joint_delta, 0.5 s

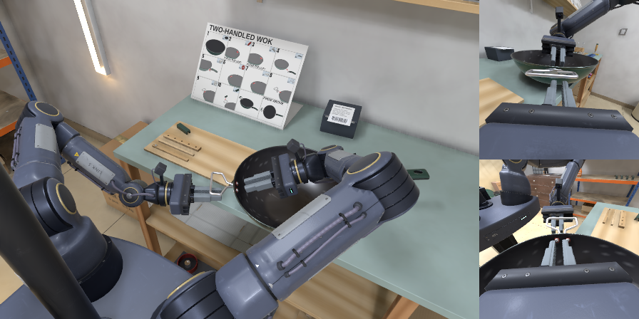R joints 20 60 24 79 18 81 53, 450 -59 94, -50 79 -35, 84 54 4, 13. L joints 53 75 37 130 106 37 -40, 400 12 64, 51 -86 -2, -86 -51 0, 10. Torso joints 528. Base. Camera -97 -351 746, 64 38 -67, 51 -86 0

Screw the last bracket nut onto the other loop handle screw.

R534521565499461469303500 L589417510557396490600506 B500500500
